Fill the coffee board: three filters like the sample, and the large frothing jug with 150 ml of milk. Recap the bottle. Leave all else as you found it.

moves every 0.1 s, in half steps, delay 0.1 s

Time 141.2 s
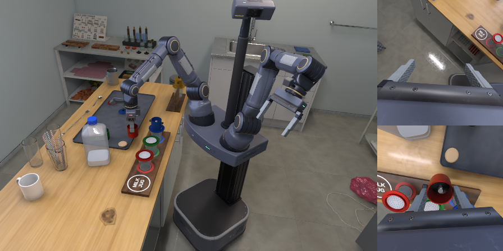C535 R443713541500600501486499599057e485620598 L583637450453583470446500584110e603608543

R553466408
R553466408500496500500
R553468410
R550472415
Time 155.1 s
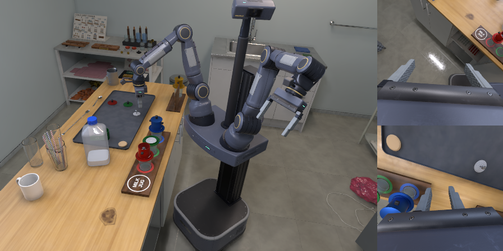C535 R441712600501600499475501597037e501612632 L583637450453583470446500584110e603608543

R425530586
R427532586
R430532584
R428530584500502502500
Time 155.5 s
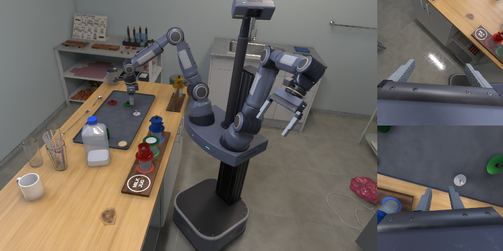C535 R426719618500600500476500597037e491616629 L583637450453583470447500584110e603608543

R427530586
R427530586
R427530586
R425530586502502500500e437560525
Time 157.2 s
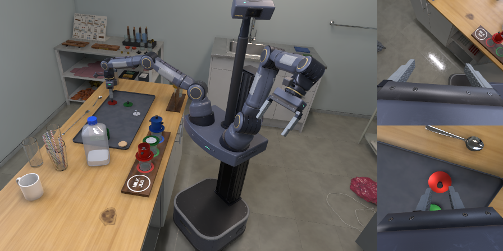C535 R383737667500600500479500598037e455658641 L583637450453583470446501584110e603608543

R502520500
R502534500
R502538500
R502534498
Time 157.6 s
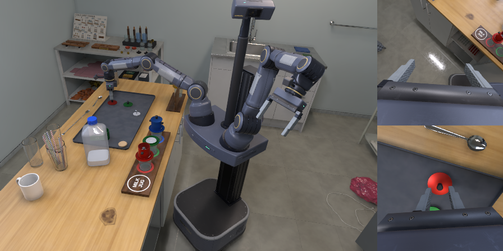C535 R383741667500600500479500598037e454660642 L583637450453583470446501584110e603608543

R502522498
R502508500
R504502500
hold
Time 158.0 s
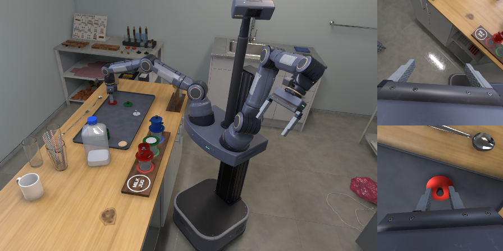C535 R383747667500600500479500598037e453663642 L583637450453583470446501584110e603608543

R502498500500500500475
R502496500
hold
hold
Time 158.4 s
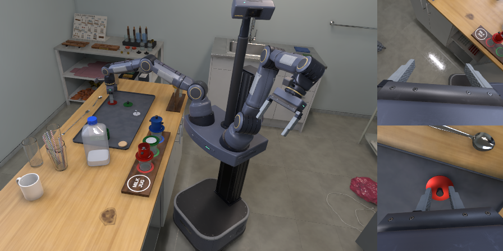C535 R383747667500600500479500598034e453663642 L583637450453583470446501584110e603608543

hold
hold
R502496500
R502482500
R504468497
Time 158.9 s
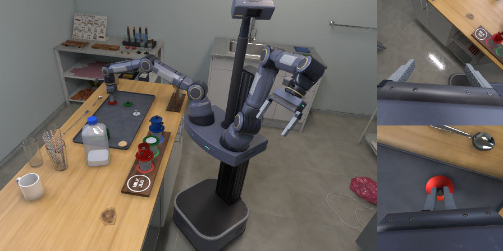C535 R383747667500600500479500598015e453663642 L583637450453583470446501584110e603608543

R510462483
R520468464500498500500
R532470437
R544472415500496500500
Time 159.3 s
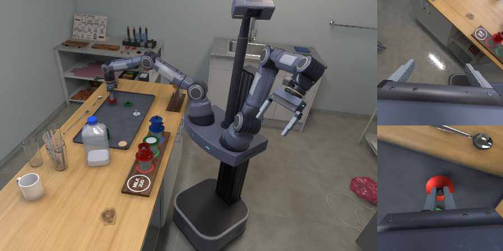C535 R385741664500600500478500598015e455656640 L583637450453583470446501584110e603608543

R550472405500496500500
R552472399500496500500
R552470399500496500500
R552472399500496498500
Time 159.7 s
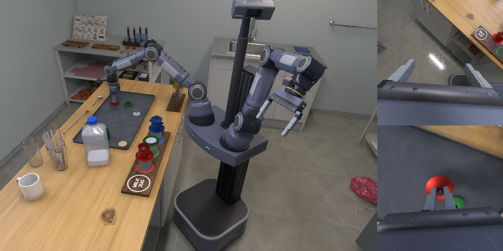C535 R393736648500600500476500597015e462640632 L583637450453583470446501584110e603608543

R550472401498496498500
R550472403498496500500
R550472403500496500500
R550470401500496500500
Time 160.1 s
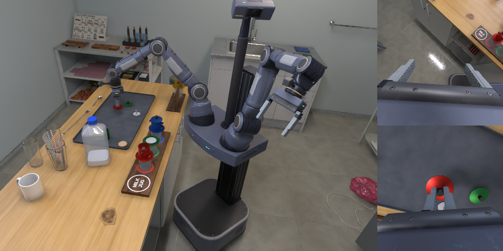C535 R404730625500600500473500596015e470630626 L583637450453583470446501584110e603608543

R550472403500496500500
R550472403498496500500
R550474403498496498500
R550472401500494498500
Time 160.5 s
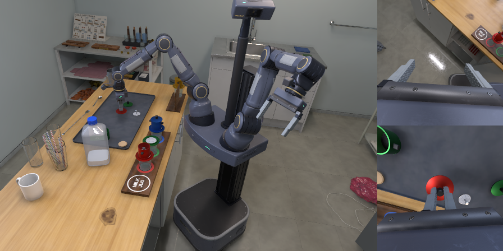C535 R414725604500600500470500595015e478623621 L583637450453583470446501584110e603608543

R550474403
R550474405500496500500
R548472405498496500500
R548472403498496500500
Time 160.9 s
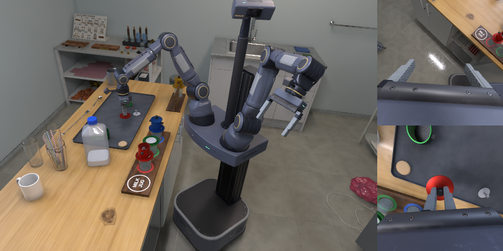C535 R424719584500600501467499594015e482619615 L583637450453583470446501584110e603608543

R550472403500496500500
R550474403500496500500
R550472403500496500500
R550474401498496500500
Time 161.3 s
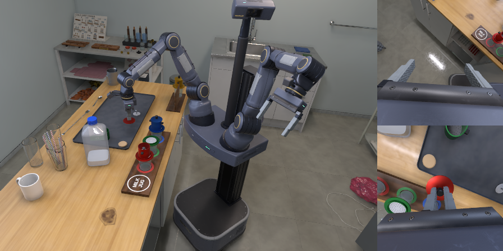C535 R434714564500600501465499593015e485618609 L583637450453583470446500584110e603608543

R550472403498494500500
R550474405
R550472405500496500500
R550472401500496500500
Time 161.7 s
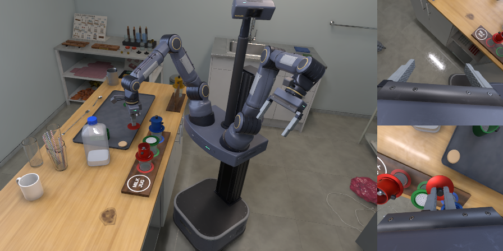C535 R444708543500600500462500592015e487618601 L583637450453583470446500584110e603608543

R548474403500496500500
R548474405498496500500
R549474407498496500500
R547474413500496500500
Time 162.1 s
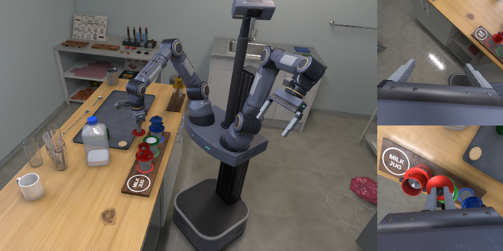C535 R454703523500600500459500591015e489620589 L583638450453583470446500584110e603608543

R534482436500496500500
R524488454
R510492481
R504496497
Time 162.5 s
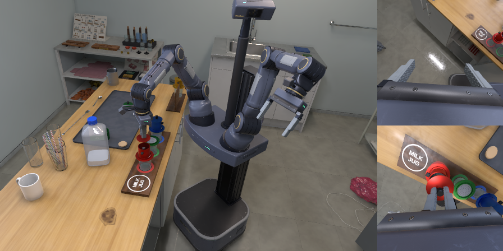C535 R461699508500600500457500590015e491623579 L583638449453583470446500584110e603608543

hold
hold
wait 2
R500498504
R497500506
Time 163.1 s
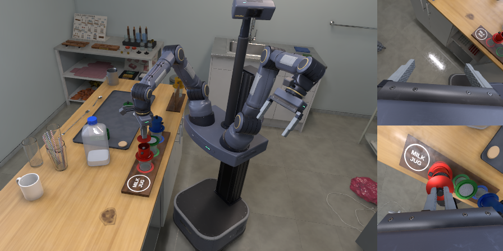C535 R462699507500600500457500590015e491624578 L583638450453583470446500584110e603608543

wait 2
R502498502
hold
R502506502
R500524504
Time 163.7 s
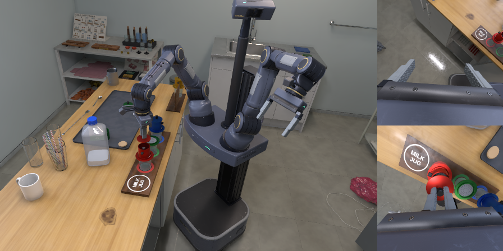C535 R461699508500600500457500590015e491624578 L583638450453583470446500584110e603608543

R500538504
R500546504
R500540502
R502530502
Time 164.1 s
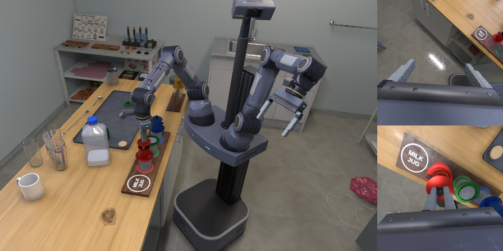C535 R461706508500600500457500590015e490625577 L583638450453583470446500584110e603608543

R502516502500500502514
hold
hold
hold
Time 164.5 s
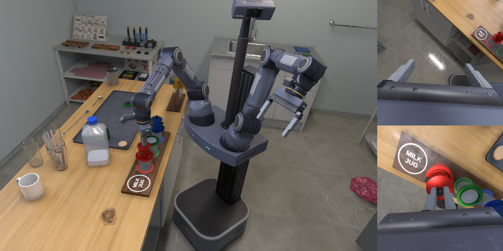C535 R461711508500600500457500590022e489626576 L583638450453583470446500584110e603608543

hold
hold
R500490502
R500476502
R500454504
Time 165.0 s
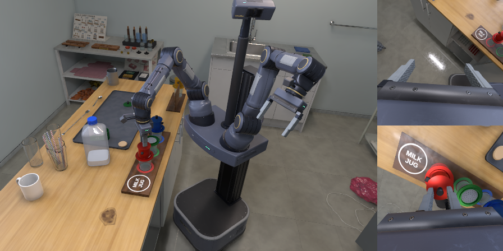C535 R461710508499600500457500590029e489626576 L583638450453583470446500584110e603608543

R499432506
R492438515500498500529
R480468530500496500500
R464508548500494498500
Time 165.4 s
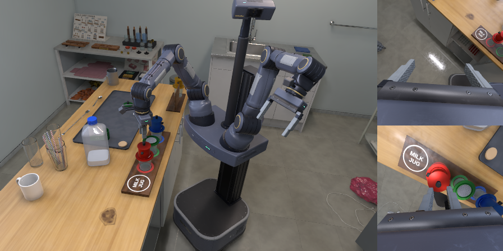C535 R460698509499600500456500590029e491623579 L583638450453583470446500584110e603608543

R450534563500490500500
R443550574500488500500
R441554576500488500500
R441556576500490500500
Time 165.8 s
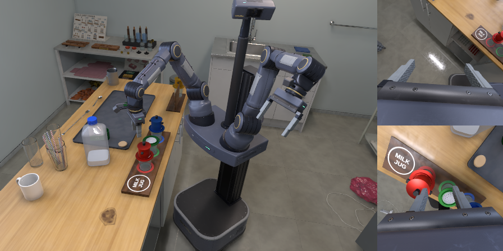C535 R450706522500600500450500586058e487622586 L583638450453583470446500584110e603608543

R443556576500490500500
R440556577500488500500
R441556576500488500500
R443556574500490500500
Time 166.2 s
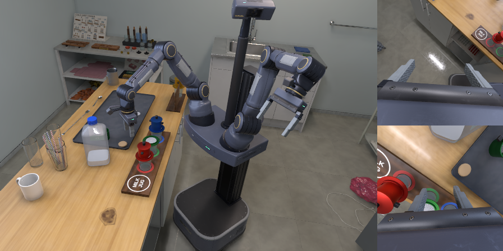C535 R437718537500600500443500582058e480624593 L583637450453583470446500584110e603608543

R445558574500490500500
R450566565500490502500
R462578550500492502500
R478574530
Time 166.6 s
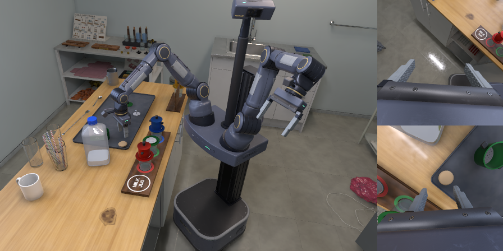C535 R426731551500600500437500578058e473628597 L583637450453583470446500584110e603608543

R490558515500498500500
R498532504
R500512502
R502502500
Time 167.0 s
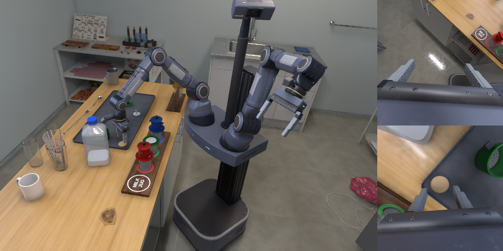C535 R424742554500600500436500577058e468634596 L583637450453583470446500584110e603608543

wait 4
R502498500
hold
R502498500
hold
hold
R502508502500496500500
R502518502500494500500
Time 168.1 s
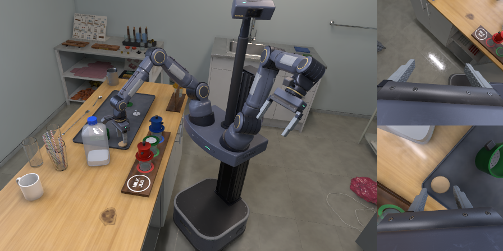C535 R424742553500600500436500577058e468634596 L583637450453583470446500584110e603608543

R500532502500490500500
R500536502500490500500
R500534504
R500522502
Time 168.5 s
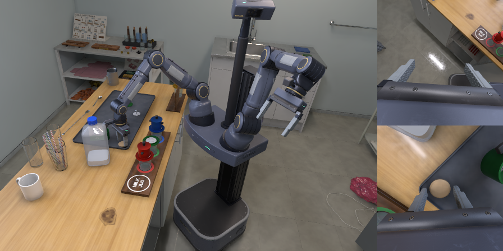C535 R424748553500600500431500573058e466637594 L583637450453583470446500584110e603608543

R502510502
R502502500
hold
R500498500498500500489
hold
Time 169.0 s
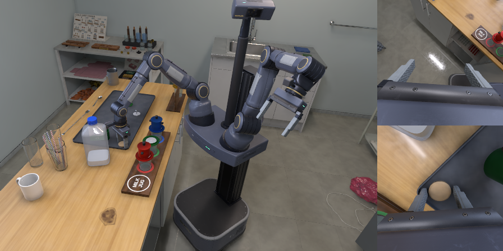C535 R424751554500600500431500572058e465638594 L583637450453583470446500584110e603608543

hold
hold
R502496502
R502484502
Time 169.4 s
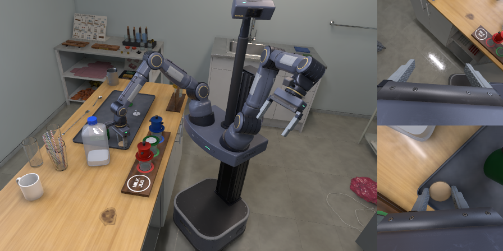C535 R424750553500600500431501572048e464638594 L583637450453583470446500584110e603608543

R502464502
R502432500
R502406502
R498392504500502500500
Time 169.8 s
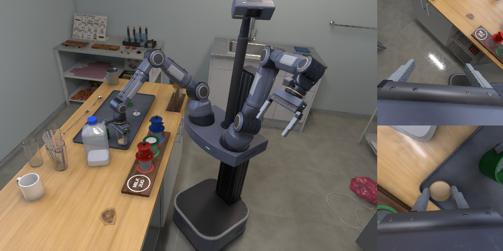C535 R424743554500600500431500572048e467635596 L583637450453583470446500584110e603608543

R489390507500504500500
R470396515502512500500
R451410526502522500500
R431434536500532500500
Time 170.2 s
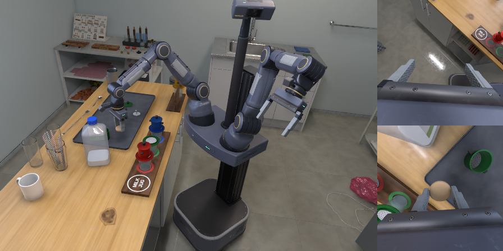C535 R421721555500600500434500575048e473627601 L583637450453583470446500584110e603608543

R419458541500536500500
R415486540500538500500
R419510541500536500500
R440546531500528500500
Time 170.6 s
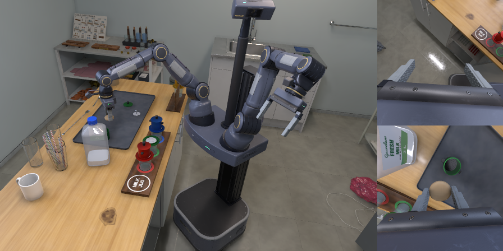C535 R405712562500600500454500589048e469631601 L583637450453583470446500584110e603608543

R461570522500518502500
R483568510500510502500
R496548503
R502522500
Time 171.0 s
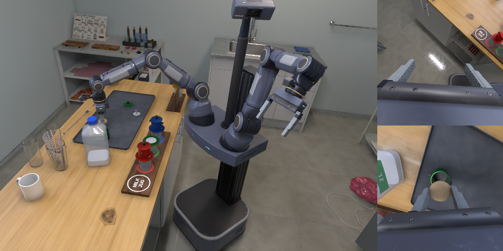C535 R395724567500600500468500595048e462640599 L583637450453583470446500584110e603608543

hold
hold
hold
R502512500
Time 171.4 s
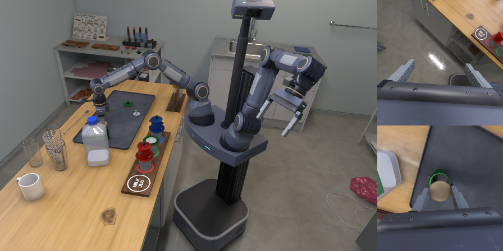C535 R395727567500600500468500595048e461640599 L583637450453583470446500584110e603608543

R500528502
R500542502
R500542502
R502534500
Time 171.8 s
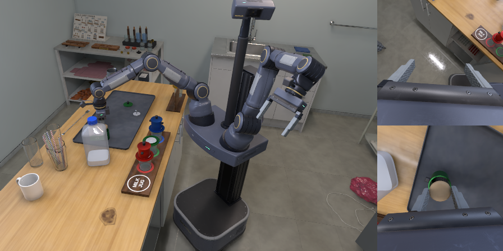C535 R395733567500600500468500595048e460643599 L583637450453583470446500584110e603608543

R502520500500498500512
R502510500
R502502500500500500500
hold
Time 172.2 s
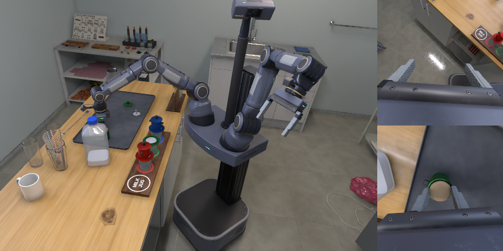C535 R395737567500600500467500595048e459645598 L583637450453583470446500584110e603608543

R502498502
hold
R502496502
R502484500
R504472502500500500474
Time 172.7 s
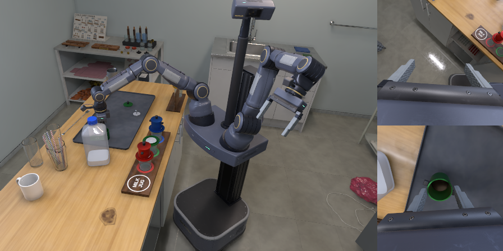C535 R395737567500600500468500595060e459645598 L583637450453583470446500584110e603608543

R510472517
R520482539
R534494567
R544502586
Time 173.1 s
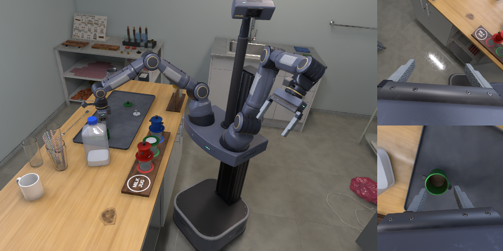C535 R397733570500600500468500595060e461640601 L583637450453583470446500584110e603608543

R551504599
R554504603
R552506601500498500500
R552506601
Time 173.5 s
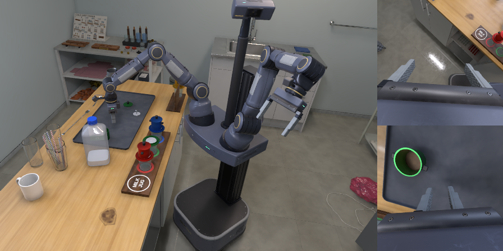C535 R406733589500600500468500595034e468631612 L583637450453583470446500584110e603608543

R553504599
R554504601
R552504601
R552504601
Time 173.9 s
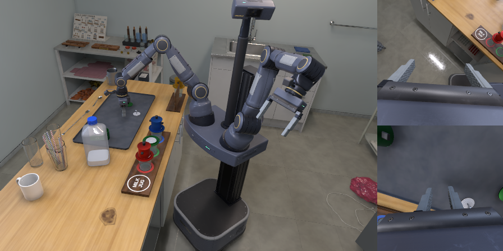C535 R417735610500600500467500594034e475625623 L583637450453583470446500584110e603608543

R552504601
R549506592
R538504571
R525502545
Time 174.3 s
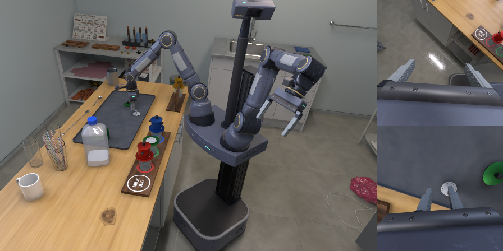C535 R427736630500600500467500594034e482622632 L583637450453583470446500584110e603608543

R513500524
hold
hold
hold
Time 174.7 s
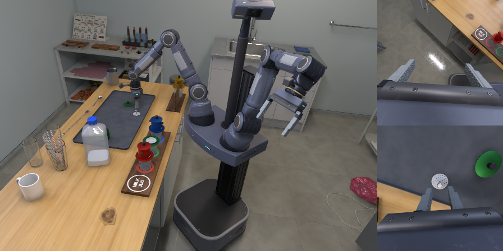C535 R431737636500600500467500594034e484621634 L583637450453583470446500584110e603608543

hold
R502510500
R502520500500498500500
R502532500
R500536498
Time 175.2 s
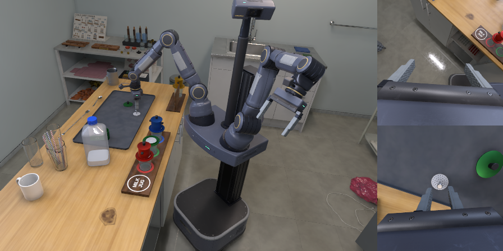C535 R431739636500600500467500594034e483622634 L583637450453583470446500584110e603608543

R502534498
R502524500
hold
R502502500
